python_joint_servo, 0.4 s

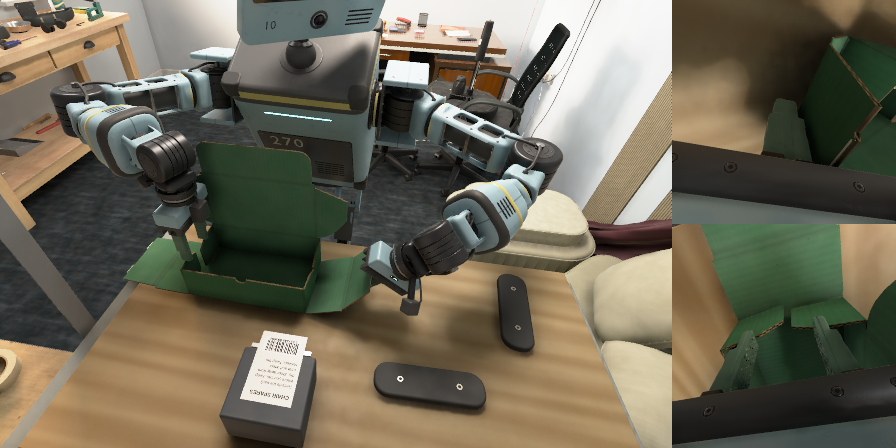R joints 127 34 -92 103 -84 91 -21, 499 -133 101, 1 0 -100, -100 -1 -1, 56. L joints 115 60 -92 101 123 -65 35, 491 215 57, -9 -63 -77, 10 -78 62, 0. Torso joints 374. Base. Camera 954 248 627, -74 -13 -66, -20 98 3
right.servo_j([2.210, 0.585, -1.601, 1.799, -1.472, 1.581, -0.364])
right.gripper.move(0.056)
left.servo_j([2.006, 1.046, -1.609, 1.760, 2.145, -1.141, 0.609])
left.gripper.move(0.000)
torso.move(0.374)
base.move(0.000, 0.000, 0.000)

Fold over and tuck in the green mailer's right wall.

right.servo_j([2.192, 0.584, -1.615, 1.804, -1.483, 1.568, -0.362])
right.gripper.move(0.058)
left.servo_j([2.029, 0.996, -1.575, 1.720, 2.242, -1.224, 0.692])
